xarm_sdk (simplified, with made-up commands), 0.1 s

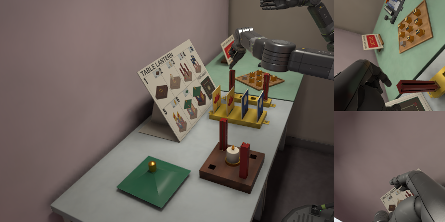R 443 -253 492, 16 99 3, 99 -17 3, 96, tips 15 -12 123, 21 106 124, 4 106 125, -13 107 122, -28 104 102. L 595 -135 207, 47 0 -88, 0 100 0, 23, tips 15 -21 124, 15 -73 125, 6 -44 74, -10 -40 66, -22 -39 59. Base. Camera 199 1169 725, 46 -74 -49, -87 -48 -9
right.set_servo_cartesian([442.8, -253.0, 491.7, 45.4, -87.8, -144.9])
right.set_gripper_position(850)
right.move_thumb(14.9, -12.0, 123.1)
right.move_index(21.1, 105.6, 124.2)
right.move_middle(3.9, 106.3, 125.3)
right.move_ring(-12.6, 106.7, 121.6)
right.move_little(-28.1, 104.4, 102.2)
left.set_servo_cartesian([595.5, -135.2, 207.0, -179.9, 28.1, 179.9])
left.set_gripper_position(203)
left.move_thumb(15.1, -20.5, 124.0)
left.move_index(15.1, -73.2, 125.1)
left.move_middle(6.4, -43.6, 73.8)
left.move_ring(-10.0, -40.0, 65.9)
left.move_little(-21.5, -39.1, 59.4)
base.move(0.0, 0.0, 0.0)

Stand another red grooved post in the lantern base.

right.set_servo_cartesian([442.8, -253.0, 491.8, 48.3, -87.8, -147.8])
left.set_servo_cartesian([601.6, -157.6, 183.7, -180.0, 28.7, 179.4])
left.set_gripper_position(202)
left.move_thumb(14.4, -20.6, 124.0)
left.move_index(14.9, -73.4, 125.9)
left.move_middle(6.3, -43.8, 73.3)
left.move_ring(-10.1, -40.0, 65.3)
left.move_little(-21.3, -39.1, 58.6)
base.move(-0.1, 0.2, 0.0)
